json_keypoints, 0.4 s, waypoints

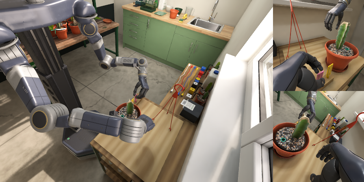R 629 -58 183, 1 0 -100, 5 100 0, 48, tips 15 15 124, 21 78 125, 4 79 125, -12 79 122, -28 81 110. L 474 181 107, -16 -63 -76, -93 35 -9, 19, tips 15 -28 124, 24 -62 125, 6 -62 125, -10 -40 66, -21 -39 60. Base. Camera 717 -338 769, -29 62 -73, 86 51 9
{"right": {"points": [628.4, -58.1, 303.3, 627.6, -92.2, 183.3, 631.2, -23.8, 183.3], "thumb": [14.6, 15.1, 123.9], "index": [21.2, 78.4, 125.4], "middle": [4.1, 78.7, 125.1], "ring": [-12.4, 78.7, 121.7], "little": [-27.6, 80.7, 109.5]}, "left": {"points": [492.9, 257.4, 198.4, 455.7, 188.2, 105.7, 491.8, 174.8, 109.2], "thumb": [15.0, -28.2, 124.0], "index": [23.6, -61.7, 125.2], "middle": [5.9, -62.1, 125.0], "ring": [-9.6, -39.9, 66.2], "little": [-20.9, -39.2, 59.7]}, "base": [0.0, 0.0, 0.000]}

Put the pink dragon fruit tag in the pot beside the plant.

{"right": {"points": [628.3, -58.0, 303.4, 627.5, -92.0, 183.3, 631.1, -23.9, 183.4], "thumb": [14.5, 15.2, 123.9], "index": [21.0, 79.1, 125.3], "middle": [4.0, 79.4, 125.3], "ring": [-12.4, 78.6, 121.7], "little": [-27.8, 80.9, 109.5]}, "left": {"points": [492.8, 257.3, 198.7, 461.3, 186.0, 106.6, 486.0, 176.9, 109.0], "thumb": [15.1, -34.5, 124.0], "index": [23.6, -54.2, 125.3], "middle": [5.9, -55.6, 125.0], "ring": [-9.7, -40.3, 66.1], "little": [-20.7, -39.3, 59.7]}, "base": [0.0, 0.1, 0.000]}
